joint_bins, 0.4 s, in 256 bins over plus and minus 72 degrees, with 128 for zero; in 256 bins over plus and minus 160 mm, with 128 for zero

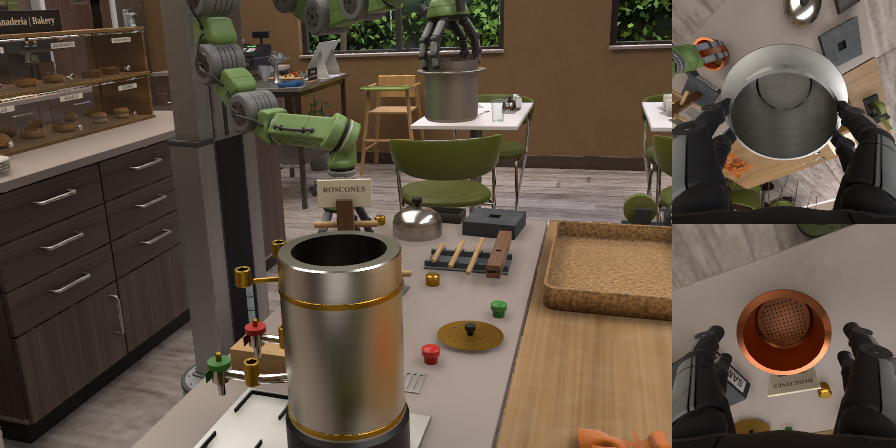R joints 19 1 37 53 144 111 42, 500 -341 830, 0 0 -100, 12 99 0, 126, tips 18 -74 147, 18 74 147, -18 74 147, -18 -74 147. L joints -26 66 23 28 122 145 32, 655 -83 1212, 9 -5 -99, 44 90 0, 108, tips 19 63 147, 18 -61 147, -18 -62 147, -18 62 147. Torso joints 806. Base. Camera 1192 -1611 1331, -47 83 -29, 88 48 -5

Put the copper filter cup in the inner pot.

128 130 124 126 131 123 131 255 128 128 128 128 128 128 128 128 128 128 128 128 128 128 128 128 128 128 128 188 128 128 128 128 128 128 128 128 128 128 128 128 128 128 128 128
